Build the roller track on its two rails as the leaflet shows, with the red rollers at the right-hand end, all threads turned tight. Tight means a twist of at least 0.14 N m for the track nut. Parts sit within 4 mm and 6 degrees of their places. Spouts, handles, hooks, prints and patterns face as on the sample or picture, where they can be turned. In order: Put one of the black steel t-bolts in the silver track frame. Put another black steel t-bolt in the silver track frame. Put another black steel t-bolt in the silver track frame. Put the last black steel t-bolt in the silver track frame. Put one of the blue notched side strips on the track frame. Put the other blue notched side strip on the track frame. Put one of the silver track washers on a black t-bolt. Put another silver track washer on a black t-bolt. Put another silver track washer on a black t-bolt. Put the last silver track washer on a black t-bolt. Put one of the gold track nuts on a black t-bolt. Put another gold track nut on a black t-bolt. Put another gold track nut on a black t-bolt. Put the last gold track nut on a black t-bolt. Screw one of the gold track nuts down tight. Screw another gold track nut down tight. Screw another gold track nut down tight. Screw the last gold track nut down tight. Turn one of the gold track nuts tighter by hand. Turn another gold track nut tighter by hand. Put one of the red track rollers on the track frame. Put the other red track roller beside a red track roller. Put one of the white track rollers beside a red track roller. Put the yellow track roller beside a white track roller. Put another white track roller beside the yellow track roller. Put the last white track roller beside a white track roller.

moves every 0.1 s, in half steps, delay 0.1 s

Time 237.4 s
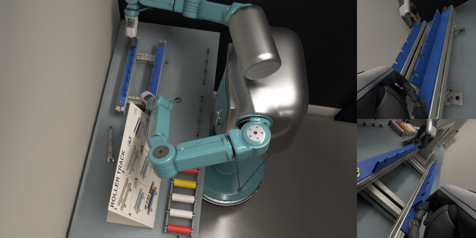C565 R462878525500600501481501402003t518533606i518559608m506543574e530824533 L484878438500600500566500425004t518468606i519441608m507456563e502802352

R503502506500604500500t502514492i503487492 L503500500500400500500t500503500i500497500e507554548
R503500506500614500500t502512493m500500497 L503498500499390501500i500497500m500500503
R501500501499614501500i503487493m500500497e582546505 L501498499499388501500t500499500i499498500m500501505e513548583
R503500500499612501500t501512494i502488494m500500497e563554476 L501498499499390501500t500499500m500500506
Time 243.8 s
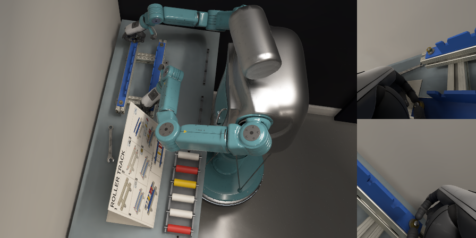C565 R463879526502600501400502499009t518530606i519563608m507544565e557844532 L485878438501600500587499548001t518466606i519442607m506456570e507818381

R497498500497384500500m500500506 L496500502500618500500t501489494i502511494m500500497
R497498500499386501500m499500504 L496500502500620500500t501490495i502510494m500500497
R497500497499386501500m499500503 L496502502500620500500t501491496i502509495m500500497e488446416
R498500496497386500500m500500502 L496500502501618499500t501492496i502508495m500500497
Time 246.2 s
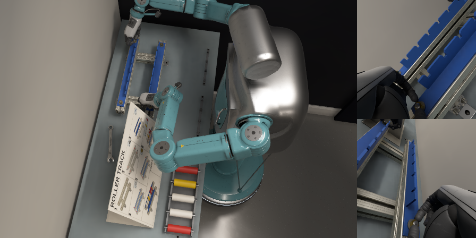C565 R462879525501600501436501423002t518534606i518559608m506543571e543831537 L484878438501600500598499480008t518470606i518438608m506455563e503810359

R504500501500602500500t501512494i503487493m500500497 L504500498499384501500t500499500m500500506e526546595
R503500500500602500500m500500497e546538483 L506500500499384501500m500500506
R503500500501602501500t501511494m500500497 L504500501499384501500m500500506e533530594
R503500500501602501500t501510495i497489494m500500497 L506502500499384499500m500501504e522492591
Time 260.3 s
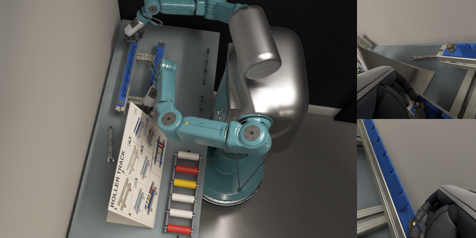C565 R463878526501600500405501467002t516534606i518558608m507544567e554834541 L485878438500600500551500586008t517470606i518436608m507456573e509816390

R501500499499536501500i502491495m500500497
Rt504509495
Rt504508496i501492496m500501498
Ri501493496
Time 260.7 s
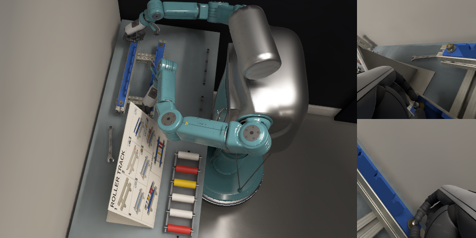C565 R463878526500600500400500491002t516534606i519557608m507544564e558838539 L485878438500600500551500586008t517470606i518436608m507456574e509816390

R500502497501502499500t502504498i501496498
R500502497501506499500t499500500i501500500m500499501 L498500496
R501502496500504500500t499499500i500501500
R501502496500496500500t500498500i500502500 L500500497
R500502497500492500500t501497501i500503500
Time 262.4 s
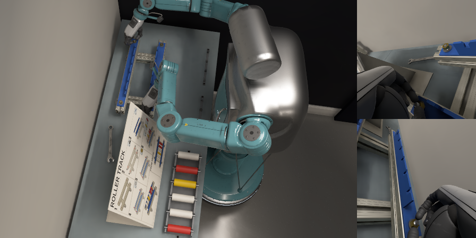C565 R463878525501600500431501428008t517530606i518564608m506543573e548831541 L485878438500600500563500577002t518466606i519441607m507456573e508817387

Lt500496498i500504499
Lm500500498
Lt500495498i500505499
Rt500505500i500495500 L500502500500502500500t500498499i500502499m500500499
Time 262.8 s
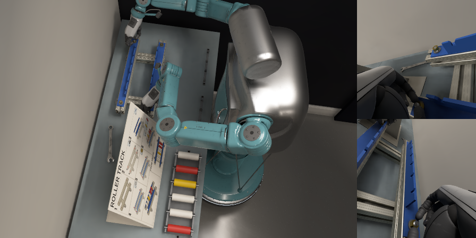C565 R463878525500600500441500419008t517530606i518564608m506543574e544829539 L485878438500600499573500568002t518466606i518442607m507456570e507816385

R500502500501500499500 L499502499500506500500t501500500i500499500m500500501e501510490
Ri500495500 Lt500501500e504516490
Rt500501500 L499502499500494500500t500502501i500498500
R500504500t501502498i501495498m500500499 L500500500500490500500t500503502i500497500
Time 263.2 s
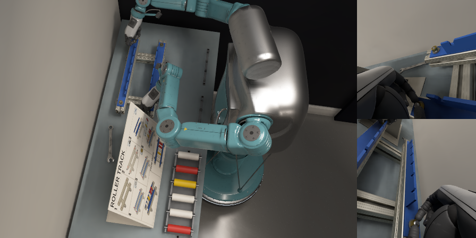C565 R463878525500600500441500419002t517534607i518560608m506543574e544830539 L485878438500600500575500566003t518466606i518441607m507456570e508818384

R501510501t502508495i502491494m500500497 L500500500500492500500t500503500
R501512501t502511493i503489493 L500500500500494500500t500501499i500497500m500500501
Rt501509495i502491495m500500497 Lm500500502
Rt501510496i501490496m500500497 Lm500500503
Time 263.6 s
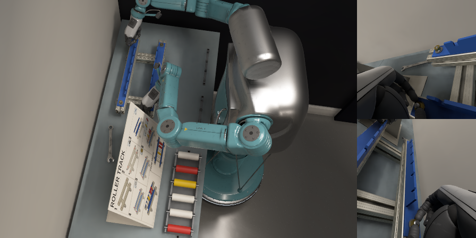C565 R462879525500600500441500419001t518534605i519558607m506543572e544830539 L485878438500600500571500571007t518469607i518438607m507456571e508819385

R504508498t500509497m500500497
Ri500491496m500500497
Rt501508496m500500497 Lt500501500
Rt502512494i502488494m501500497 Lt500495500i500504500m499500501
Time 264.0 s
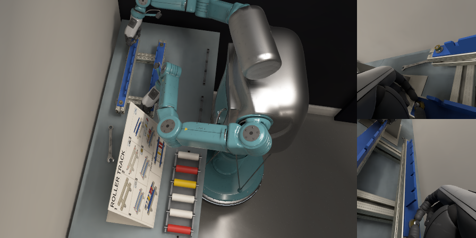C565 R462879525500600500441500419001t517535605i519558607m506543569e544830539 L485878438500600500570500571007t518469606i518437607m507456573e508819385

Rt503516491i503485491m501500497
Rm500501498 Lt500496500i500504500
Rt502517491i501484491m500501498 L500500500t500498500i500504500
Lt500500499i500503499
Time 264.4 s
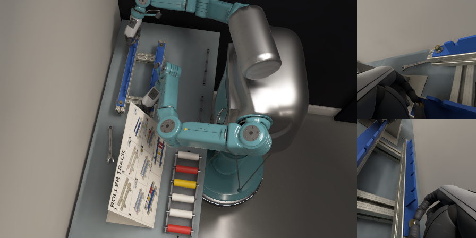C565 R462879525500600500441500419001t517535605i520558607m507543565e544830539 L485878438500600500570500571002t518466606i518440607m506456574e508819385

Lt501493495i502508495m500500497
Lt502487492i503513492
Li502512493m500500497
R503510500500506500500 L500500500500496500500t501486493i501513493m500500497
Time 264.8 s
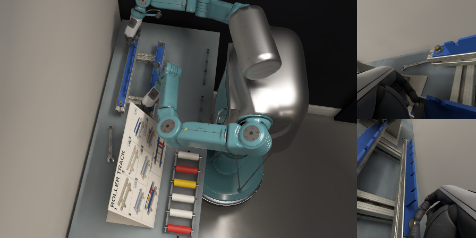C565 R462879525500600500441500419001t517535606i520558607m507544563e544830539 L485878438500600500570500571001t518466606i519441607m506456573e508819385

R501508501500516500500 L500500500501486499500t501487493m500500497
R501506501501522499500 L500502500501486499500t501488494i501512494m500500497
R501506501501524499500 L497502500500498500500t502489494i497510494m501500497
R501506501500526500500 L497502500499530501500t502490495i497509495m501500497
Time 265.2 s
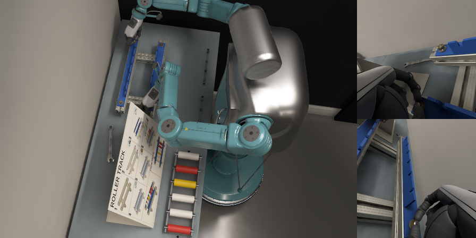C565 R463879525500600500434500425001t516535606i520558608m507544563e546830540 L486878438500600501565499576001t517465606i523443607m506456568e509820386

R501506501500526500500 L497502500500574500500t503490495i501509495m500500497e482492443
R501508501501526499500 L496504502500604500500t502491495i500508495m500500497
R501508501501526499500 L496504502500616500500t502492496
R501508501500526500500 L496504502500618500500i500507496m500499498
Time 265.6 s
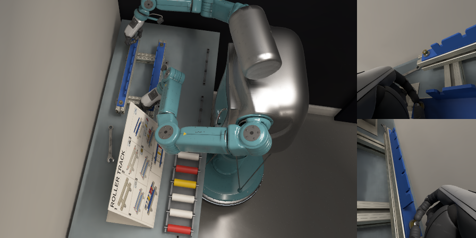C565 R463879525500600500423500437001t516535606i520558608m507544563e551832541 L485878438500600500587500549001t517466606i519442608m506456565e506817376

R501508501500526500500 L496502502500616500500
R501508501501526499500 L496502502500616500500
R501508501501526499500 L497504503500618500500e491442434
R501508501501526499500 L497502503500592500500
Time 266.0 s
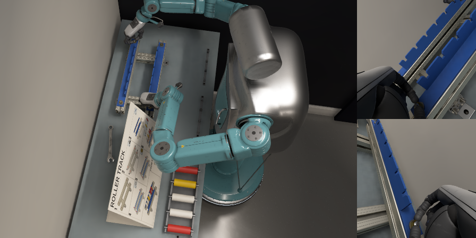C565 R463879525500600500411500454001t515535606i520558608m507544563e554833542 L485878439500600500590500457002t518466606i518442607m506455563e503809357

R502508504500526500500t506517490m500501499 L496502502501546499500
R502508504500526500500
R502508504500528497500
R500508503500528497500
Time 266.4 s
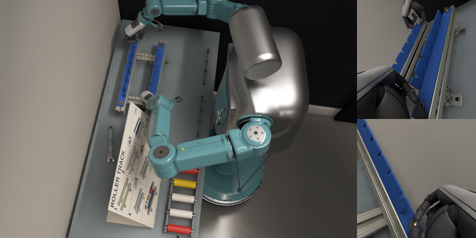C565 R463879525499600500405499470002t514535606i520558608m507545563e556834542 L485878439501600500565500424002t519466606i518442607m506455563e502802352

R502508504500528500500e507518487
R502508504500526500500
R502508504501526499500t509518490i502483489
R502508504501528499500
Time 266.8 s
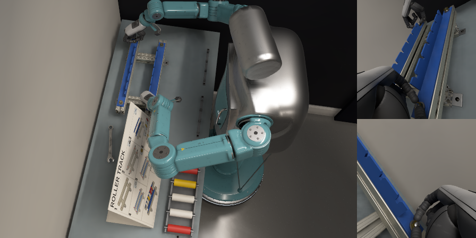C565 R463878525500600500401500488002t513534606i520558608m507545562e558837540 L484878439501600500565500424002t519466606i518442607m506455563e502802352

R501508501499528499500
R503508500499522499500
hold
hold
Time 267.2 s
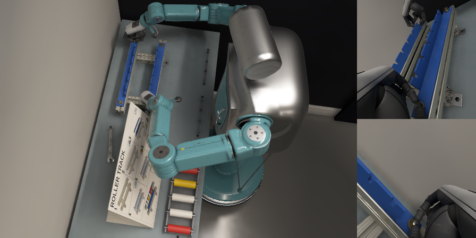C565 R463878526500600500400500506002t516534606i519558608m507545562e558839538 L484878439501600500565500424003t519466606i518442607m506455563e502802352

hold
R501504496501498499500t504509495i501491495 L497502500499504501500t500496498i501504498
R501500496501496499500t500499500i500499500 L497502500499506501500t500500501i500501500
R500500497500496500500i500501500 L497502500500500500500t500501500i500499500
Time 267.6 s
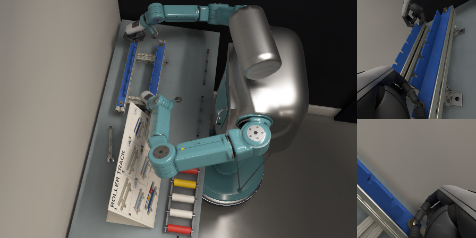C565 R463878526500600500400500506002t516534606i518558608m507545562e558839538 L484878439500600500564500423003t519467606i518442607m506455563e502802352

R500500497500494500500t500498500i500502500 L499502499500492500500t500502500i500498500
R501500499500490500500t500497501i500503500 Lt500502499i500497500
R500500500500486500500t500496501i500503500 Lt500503500i500496500
R500500500500490500500t500497500i500503500 Lt499501500i499496500m500501503
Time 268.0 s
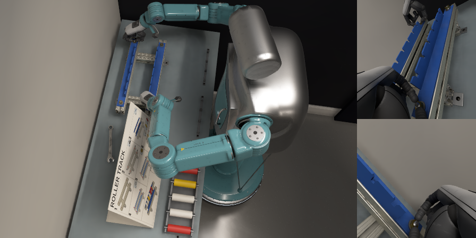C565 R463878525500600500400500500006t515531607i518561608m507545562e558838538 L484878438500600500566499425006t519469606i518440607m506455563e502803352

Rt501499500m500499502 Lm500501506
Rm500499507 Lt499500500
Rt502501500m500498507 Lt499500500m500500506
Ri499500500m500499507 Lm500500506
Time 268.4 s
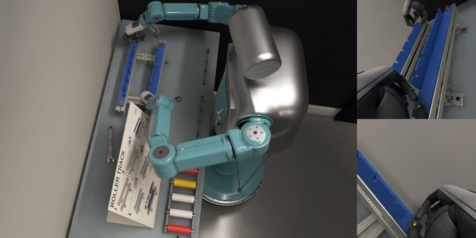C565 R463878525500600500400500497009t516530607i518563608m507544567e558838539 L484878439500600500566499425008t518470606i518437608m506456568e502802352

Rm500500505
Rm500501504
Rm500500502
Lm500500501
Rm499500501
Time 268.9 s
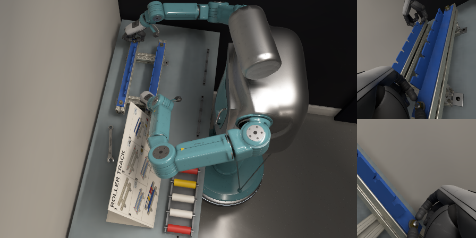C565 R463878525500600500400500497008t517530607i518563608m506543574e558838539 L484878439500600500566500425008t518470606i518437608m506456574e502802352

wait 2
R501500499500468500500 L501500499500458500500
R500500497500436500500 L501502499500416500500e508548532
R497500500500424500500 L503500500501400501500
R496500502500430500500 L501500499501398501500e510546569
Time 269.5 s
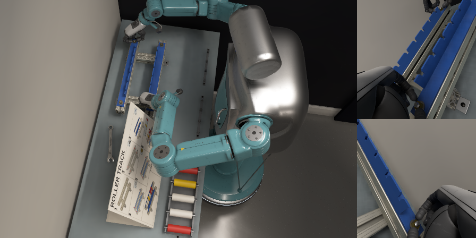C565 R463878525500600501405501468008t517530607i518563608m506543574e557835541 L484878438501600500589499455008t518470606i518437608m506456574e503808355

R497498500500456500500 L501500499499398501500
R500498500 L503500500499398501500
R500500500500496500500 L506500500499398501500e524540585
L504500498499398501500
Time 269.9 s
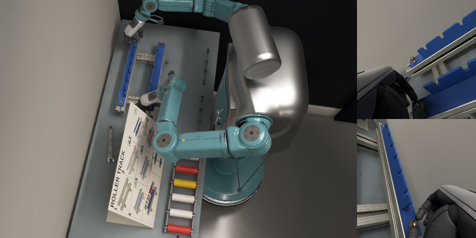C565 R463878525500600501417501444008t517530607i518563608m506543574e552831542 L485878438500600501596499527008t518470606i518436608m506456574e505818370

R500500500 L503500500499398501500e530524582
L504502501499398499500e517488581
L503500503499400499500e506458579
L501498501499408501500e505458568
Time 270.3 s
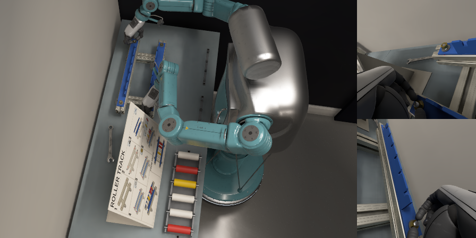C565 R463878525500600501417501444008t517530607i518563608m506543574e552831542 L486878438501600500552499586008t518470606i518436608m506456574e510821388

L501498501499440501500
L500498500
hold
hold
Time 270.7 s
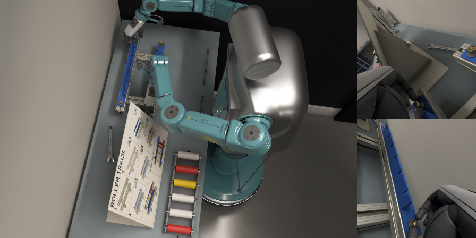C565 R463878525500600501417501444008t517530607i518563608m506543574e552831542 L486878438500600500518500598008t518470606i518437608m506456574e511816397

Rt500503500i500497500 L499502499501496501500t500497500i500503500
Rt500505500i501495500 L499502499501492501500t500495500i501505500
R500502500i501495500 L500500500500498500500
L500500500500514500500t500501500i500502500e494490495
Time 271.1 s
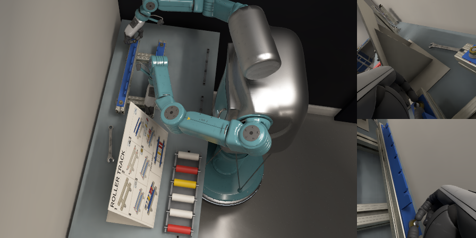C565 R463878525500600501417501444003t517534607i518560608m506543574e552831542 L486878438500600500515500599004t518467607i518440608m506456574e511816397

R500508500t500499499i500498499 L499500499500552500500t500498498i500502498m500500499
R500512500t501504496i501494496m500500498 L497500497501588499500t501492495i502508495m500500497e478508441
Rt501509494i501490494m501500497 L497502497501604499500t502485492i503513492e482524423
Rt501508496i501492496m501500497 L497502497500600500500m500500497e489530421
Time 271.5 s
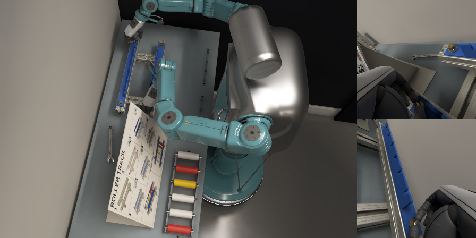C565 R463879525500600500417500444002t518534605i519558606m506543573e552831542 L486878438500600501557499582003t519467606i519441607m507456572e509815391

Ri501491497m500500497 L497500500499564501500t500484492i501514493m500500497
Rm500500497 L497502500500524500500t499485492m500500497e501510479
Rm500500497 L499502501500504500500t499486492i499513493m500500497
Ri501492497m500500497 Lt500487493i496510494m500500497
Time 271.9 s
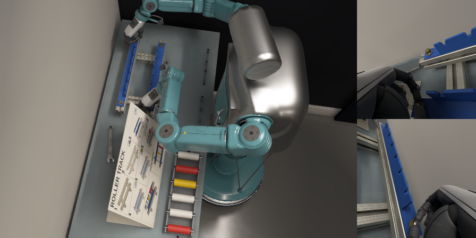C565 R463879525500600500417500444002t518534606i518558607m506543569e552832542 L485878438500600500584500555001t519466606i524443607m507456569e507819380

Rt501509495i502491496m500500497 Lt501491495i498509495
Rt502515492i503486493m500500497 Lt501497499i504504498m500500501
Rt502516491i503485492m500500497 Lt500501500i505501499m500500502
Rt502517491i503484492m500501498 Lt499502500i503500499
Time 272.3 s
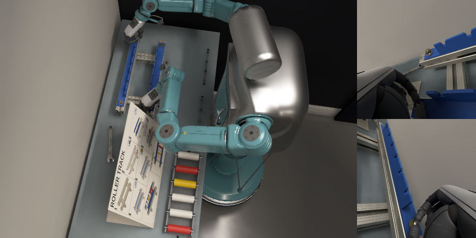C565 R463879525500600500417500444002t518534606i518558607m507544565e552831542 L485878438500600500584500555001t520466606i522442608m507456567e507819380

Ri503484491m500501498 Lt499503501i502498499
Lt500504502i502497500
R503510500 Lt500503500i500495501m500500502
R503510500499500499500 Lt499501499i497496501m500500504
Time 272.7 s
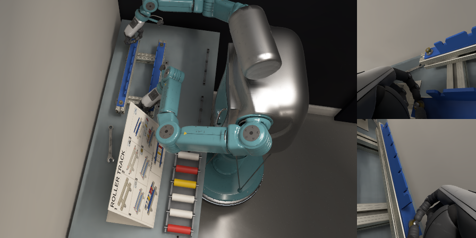C565 R463879525500600500417500444002t518534606i519558607m507545563e552831542 L485878438500600500584500555006t519469607i525440607m507456568e508819380

R503510500499502499500 L500500500500502500500i495497501m500500504
R503508500500510500500 L497500500500504500500i495499500m500500503
R503506500501520499500 L497500500500506500500m500500502
R503506500501524499500 L500500500500500500500i498500500
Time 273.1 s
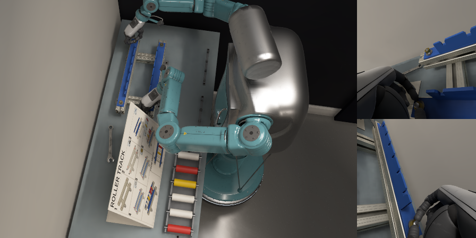C565 R463879525499600500415499448002t518534606i520558607m507545563e553832542 L485878438500600500585500553008t518469606i519437608m507456573e507819379

R503506500500526500500 L500500500500492500500
R503506500499526499500
R503508500499526499500
R503508500501526499500
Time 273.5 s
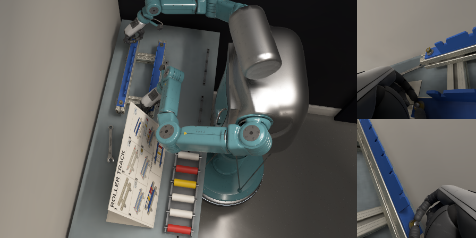C565 R463879525500600500406500465002t516534606i520558608m507545563e555833542 L485878438500600500583500556008t518469606i518437608m507456574e508820380

R503508500501526499500
R501508501499526499500
R501508501499526499500
R501508501501526499500
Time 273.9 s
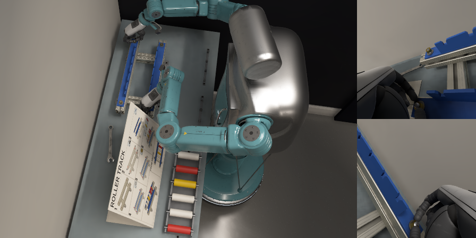C565 R463879525500600499402500482002t515534606i520558608m507545563e557834542 L485878438500600500583500556008t518469606i518437608m507456574e508820380

R503508500501526499500t506517490
R503508500500526500500
R501508501499526499500
R503508500500526497500
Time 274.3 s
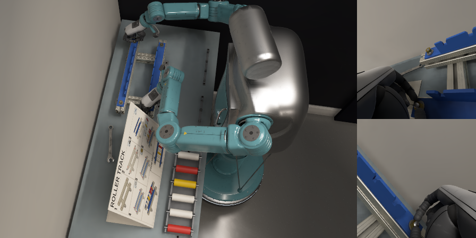C565 R463878525499600500400499498002t514534606i520558608m507545563e558837540 L485878438500600500583500556008t518469606i518437608m507456574e508820380

R503508500501528499500
R503508500500528500500
R501508499500526500500t507518489
R503508497501526499500
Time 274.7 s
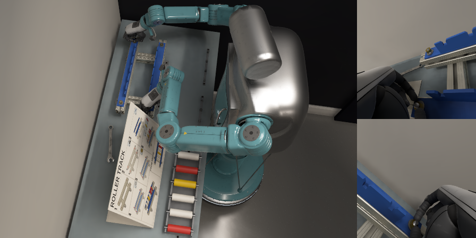C565 R463879526499600500402500519002t514534606i520558608m507545563e558839537 L485878438500600500583500556008t518469606i518437608m507456574e508820380

R501508496501526499500
R501508496499526499500
R501508496499524499500
R501508496500516500500
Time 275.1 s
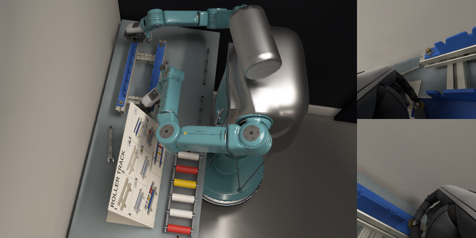C565 R463879526500600500407500537002t514534606i520557608m507545563e557842534 L485878438500600500583500556008t518469606i518437608m507456574e508820380

Rt508518489
hold
hold
R500502494500498497500t505509495i501492496 L499500499500494500500t500495500i501505500
R500500494500496497500t499500500i500499500 L499500499500492500500
